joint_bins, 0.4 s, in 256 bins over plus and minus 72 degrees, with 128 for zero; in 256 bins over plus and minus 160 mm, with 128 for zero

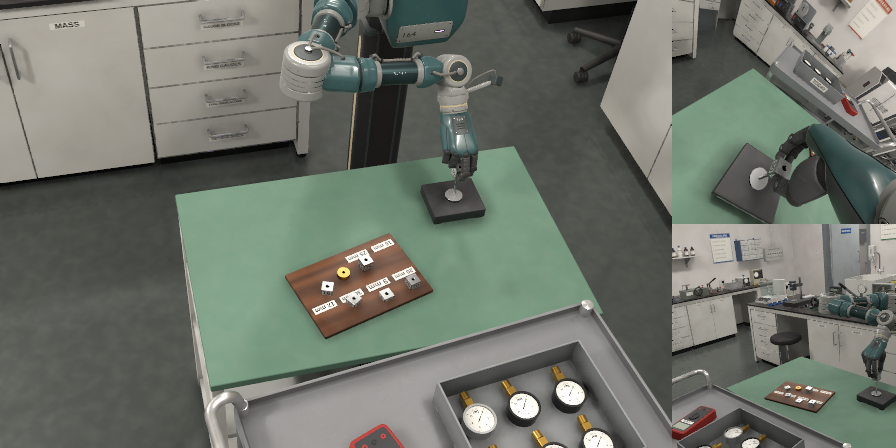R joints 98 33 -99 126 56 -85 96, 468 -2 922, 0 1 -100, 100 0 0, 19, tips 15 31 124, 24 64 125, 7 64 125, -10 42 56, -22 42 51. Torso joints 620. Base. Camera 1763 -693 2351, -63 20 -75, 25 97 5

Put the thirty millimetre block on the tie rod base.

121 127 121 127 117 131 132 11 128 128 128 128 128 128 128 128 128 128 128 128 128 128 128 124 128 128 128
